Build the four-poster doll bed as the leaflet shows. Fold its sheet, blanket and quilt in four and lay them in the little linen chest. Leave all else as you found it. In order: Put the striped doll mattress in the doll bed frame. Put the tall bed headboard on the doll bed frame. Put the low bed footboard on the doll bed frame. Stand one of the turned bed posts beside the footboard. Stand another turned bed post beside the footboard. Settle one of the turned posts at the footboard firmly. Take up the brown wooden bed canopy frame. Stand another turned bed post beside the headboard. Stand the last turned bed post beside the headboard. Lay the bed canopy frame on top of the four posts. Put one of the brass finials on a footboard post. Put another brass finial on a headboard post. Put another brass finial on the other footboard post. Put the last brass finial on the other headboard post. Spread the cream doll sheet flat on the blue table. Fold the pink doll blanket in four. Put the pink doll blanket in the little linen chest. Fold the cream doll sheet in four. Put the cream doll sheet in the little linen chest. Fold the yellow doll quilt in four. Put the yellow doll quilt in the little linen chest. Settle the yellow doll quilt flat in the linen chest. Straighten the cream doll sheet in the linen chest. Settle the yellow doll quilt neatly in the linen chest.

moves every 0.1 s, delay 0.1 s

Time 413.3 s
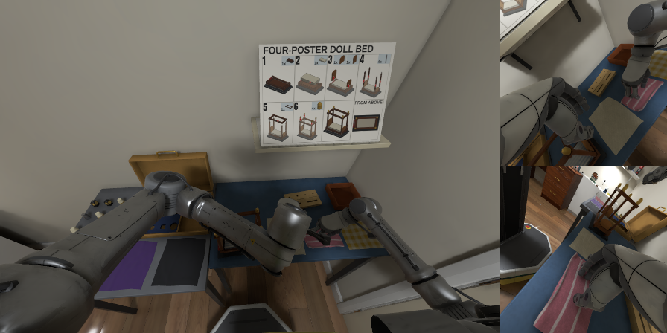C546 R582695327499600500400499498036t514524634i526577636m507577635r489543571e617631246 L531641317500600500474500403032t515474634i526425635m507425636r489457572e440599319 E496545

R499500500
R499500500t500502500i500498500m500499500
R499501499t500503500
Rt501509498i499495499m500496499r500500498
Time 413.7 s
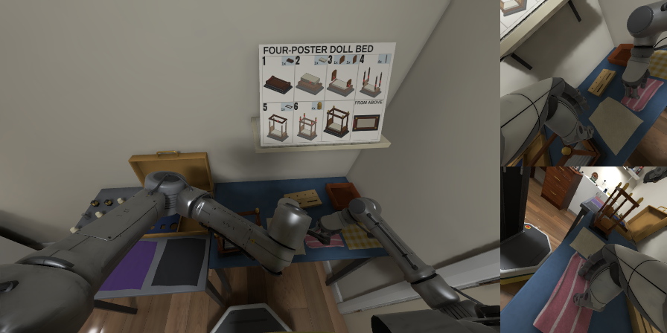C546 R582695328499600500400499498034t515526634i526576636m507577635r489543571e617631247 L531641317500600500474500403032t515474634i526425635m507425636r489457572e440599319 E496545

Rt500502500i500498500m500498500r500500501
R500500499t500503500i500498500r500500501
Rt500510498i499495499m500495499r500500498
R499500499t501517495i499491497m500492497
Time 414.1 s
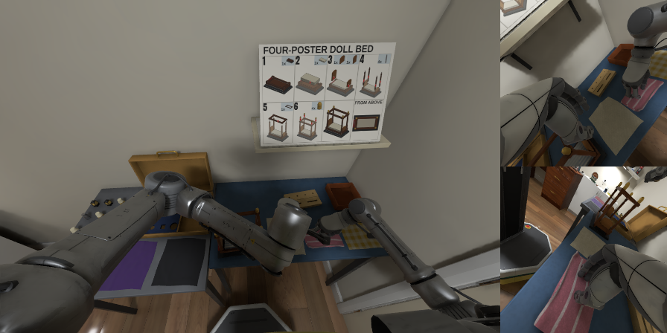C546 R582696328499600500400499498024t516533633i525572635m507573635r489543571e617631247 L531641317500600500474500403032t515474634i526425635m507425636r489457572e440599319 E496545

R499501499t501511497i499493498m500494498r500500497
Rt498490503i501503502m500502502r500500502
hold
R499500499t498491503m500502502
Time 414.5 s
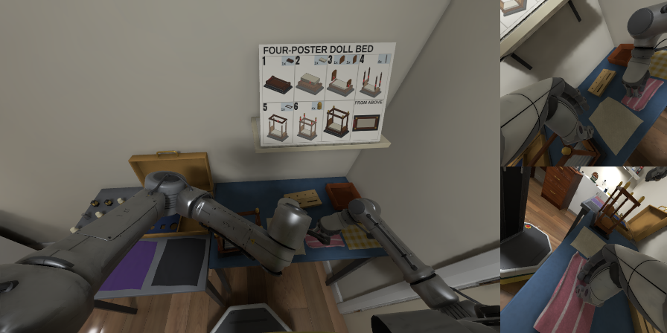C546 R582696328499600500400499498017t516535633i525567635m507570635r489543570e617631247 L531641317500600500474500403032t515474634i526425635m507425636r489457572e440599319 E496545

R499502499t499500500i500502500
Rt500506499i500498500m500497499r500500498
Rt500507499m500496499r500500497
Rt500507498i500497499r500500497
Rt500509498i500496499m500496499r500500497
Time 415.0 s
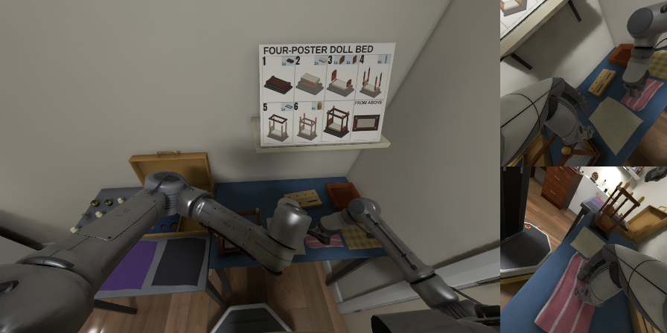C546 R582696328499600500400499498011t517539633i525566635m507567634r489544569e617631247 L531641317500600500474500403032t515474634i526425635m507425636r489457572e440599319 E496545

Rt500508498i499496499m500496499r500500497
Rt500511496i499494499m500494498r500500497
R500501499t500507497r500501497
Rt499502499i500498500m500499500r500501497
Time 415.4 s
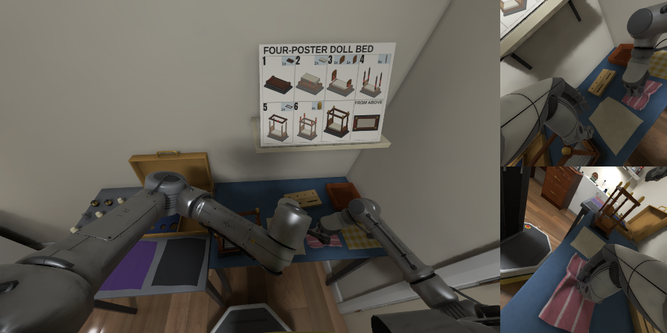C546 R582696328499600500400499498000t518547631i524562633m507561632r489544565e617631247 L531641317500600500474500403032t515474634i526425635m507425636r489457572e440599319 E496545

R500502499t499499501i500499501m500502502r500501497
Rt499497502i500501501m500503502r500501498
Rt499498501i500500501m500501501r500502499
Rr500501500
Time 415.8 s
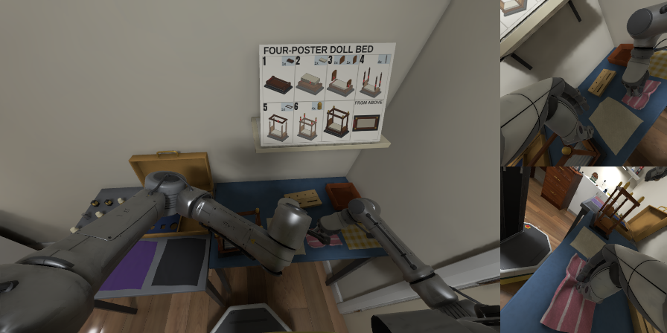C546 R582696328499600500400499498000t518545632i524560634m507562634r489546561e617631247 L532641317500600500474500403032t515474634i526425635m507425636r489457572e440599319 E496545

Rt499500500m500499500r500500501
Rt500505498i500498499m500497499
R500502498t500510497i500496499m500495498
Rt501517493i499492497m500492496r500500499
Rt501517493i499491497r500501499
R500502498t501517493m499494498r500501499
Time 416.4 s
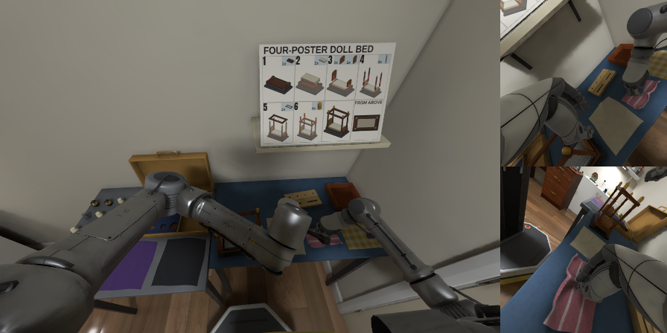C546 R582696328499600500400499498000t518547632i525560634m507558632r489546562e617631247 L532641317500600500474500403032t515474634i526425635m507425636r489457572e440599319 E496545

Rt501517493
Rt501517492i498490496r500500499
Rt501518492m500494497
Rt501518492
Rt501518492
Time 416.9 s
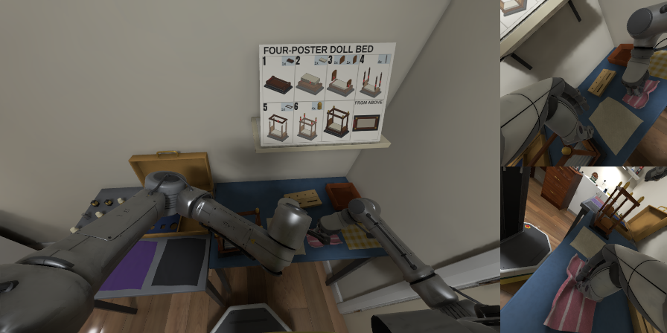C546 R582696328499600500400499498000t518547632i526560634m506557633r489546560e617631247 L532641317500600500474500403032t515474634i526425635m507425636r489457572e440599319 E496545

Rt501518492
Rt501518492
R499498499t501518492
R500495499t501518492
R500491498t501518492
R499487498t501518492
R499484498t501518492
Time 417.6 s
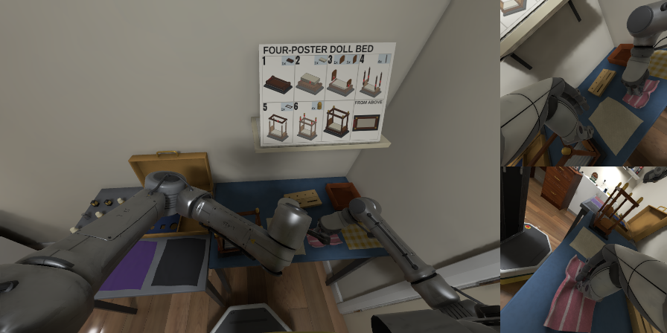C546 R582694327499600500400499498000t518548632i526560634m506557633r489546560e618630246 L531641317500600500474500403032t515474634i526425635m507425636r489457572e440599319 E496545

R499482499t501518492
R499482499t501518492
R499482499t501518492i497489496
R500482499t501518492
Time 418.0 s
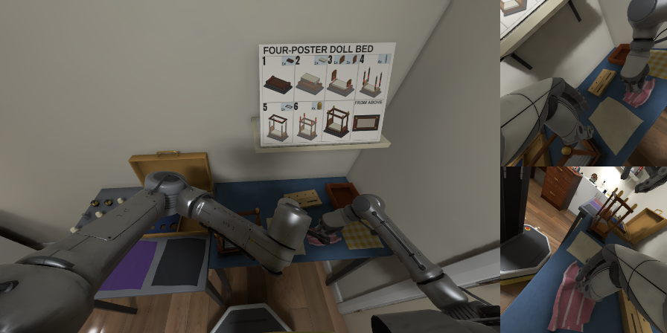C546 R582687328500600500400500498000t518548632i526560634m506557633r489546560e620628246 L531641317500600500474500403032t515474634i526425635m507425636r489457572e440599319 E496545

R499482499t501518492
R499483499t501518492
R499483499t501518492
R499482499t501518492
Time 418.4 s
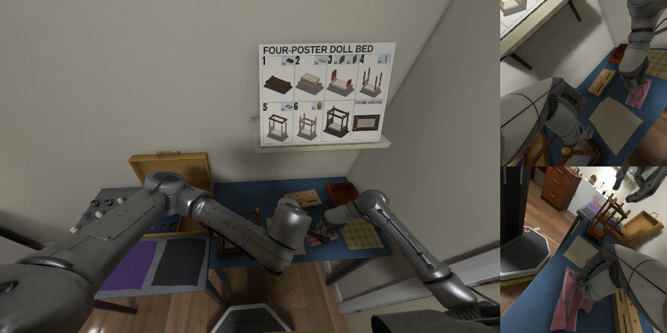C546 R582680327500600500400500498000t518548632i525560635m506557633r489546560e622626246 L531641317500600500474500403032t515474634i526425635m507425636r489457572e440599319 E496545

R499482500t501518492
R499482499t501518492m499493497
R499484499t501518492
R499486499t501518492m500493497e501499503
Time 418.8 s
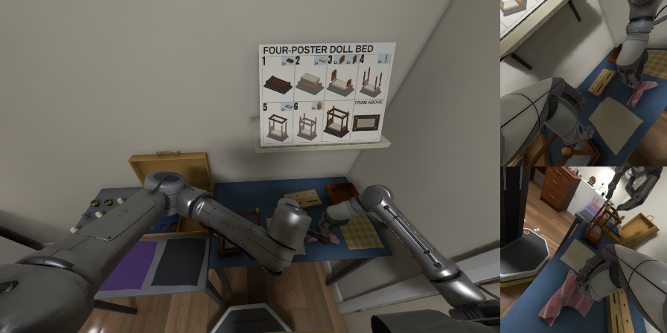C546 R582673328500600500400500498000t518548632i525560635m506557633r489546560e625624247 L531641317500600500474500403032t515474634i526425635m507425636r489457572e440599319 E496545

R499491499t501518492i498488496
R499496499t502518492
Rt502519492
Rt502519491
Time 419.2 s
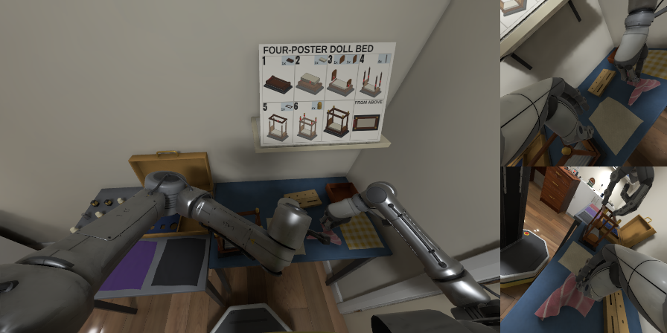C546 R582670328500600500400500498000t518548632i526560635m507556633r489546560e625624247 L531641317500600500474500403032t515474634i526425635m507425636r489457572e440599319 E496545

Rt502519491i497488495m499493496
Rt502519491
Rt502519491
Rt502519491
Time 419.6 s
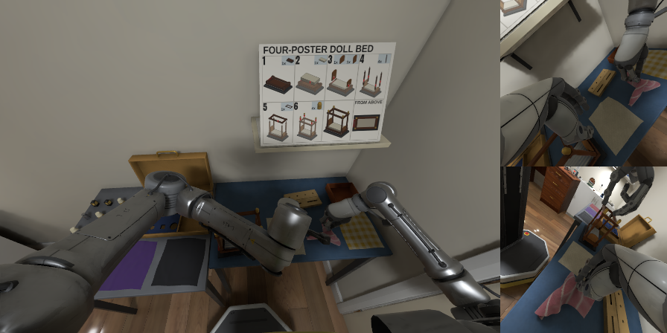C546 R582670328499600500400499498000t518548632i525560635m506556633r489546560e625624247 L531641317500600500474500403032t515474634i526425635m507425636r489457572e440599319 E496545

Rt502519491
Rt502519491
Rt502519491
Rt502519491
Rt502519491
Rt502519491
Rt502519491
Rt502519491
Rt502519491
Rt502519491
Rt502519491
Rt502519491
Rt502519491
Rt502519491
Rt502519491
Rt502519491
Rt502519491
Rt502519491
Rt502519491
Rt502519491
Rt502519491
Rt502519491
Rt502519491
Rt502519491
Rt502519491
Rt502519491
Rt502519491
Rt502519491
Rt502519491
Rt502519491
Rt502519491
Rt502519491
Rt502519491
Rt502519491
Rt502519491
Rt502519491
Rt502519491
Rt502519491
Rt502519491
Rt502519491
Rt502519491
Rt502519491
Rt502519491
Rt502519491
Rt502519491
Rt502519491
Rt502519491
Rt502519491
Rt502520491
Rt502520491
Rt502519491
Rt502520491
Rt502520491
Rt502520491
Rt502520491
Rt502519491
Rt502519491
Rt502520491
Rt502520491
Rt502520491
Rt502519491
Rt502519491
Rt502520491
Rt502520491
Rt502520491
Rt502520491
Rt502520491
Rt502520491
Rt502519491
Rt502520491
Rt502520491
Rt502520491
Rt502520491
Rt502520491
Rt502520491
Rt502520491
Rt502520491
Rt502520491
Rt502520491
Rt502520491
Rt502520491
Rt502520491
Rt502520491
Rt502520491
Rt502520491
Rt502520491
Rt502520491
Rt502520491
Rt502520491
Rt502520491
Rt502520491
Rt502520491
Rt502520491
Rt502520491
Rt502520491
Rt502520491
Rt502520491
Rt502520491
Rt502520491
Rt502520491
Rt502520491
Rt502520491
Rt502520491
R499496498t502520491
R499490494t502520491
R500483491t502520491
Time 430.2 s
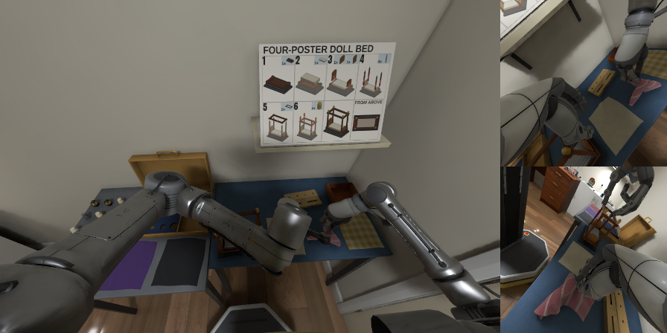C546 R582670327499600500400499498000t518548633i525560635m506556633r489546560e625624246 L531641317500600500474500403032t515474634i526425635m507425636r489457572e440599319 E496545

R500479489t502520491
R500478488499500499500t502520491
R499479486t502520491
R500481485t502520491
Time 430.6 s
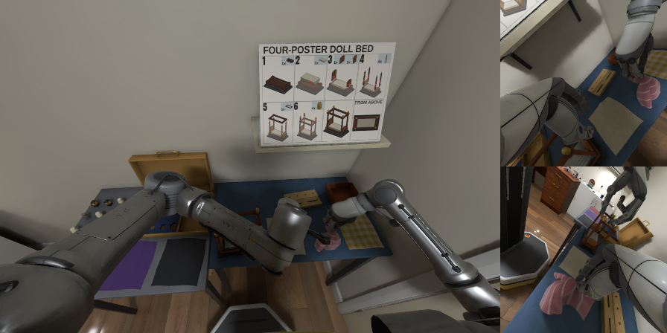C546 R582662323500600500400500498000t518548633i525560635m506556633r489546560e628620243 L531641317500600500474500403032t515474634i526425635m507425636r489457572e440599319 E496545

R500488481t502520491
R500495482501500500500t502520491
R500502495504500500500t502520491
R499507510506500500500t502520491
